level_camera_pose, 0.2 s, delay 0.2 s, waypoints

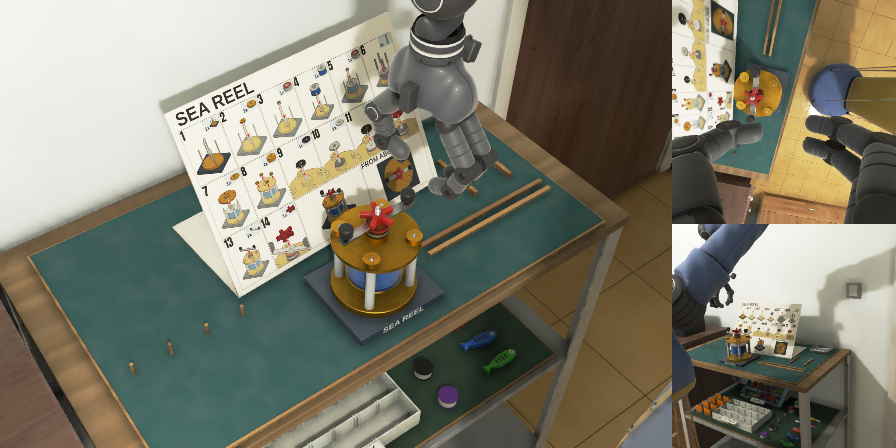R 113 725 792, 0 100 1, 72 1 -69, 48, tips 0 -36 158, 15 34 160, -15 34 160. Base. Camera 1039, 1 72 69, 100 -1 0
R528681448500600501572501431048t500500500i500500500m500500500 B500500500

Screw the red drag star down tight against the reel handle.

done
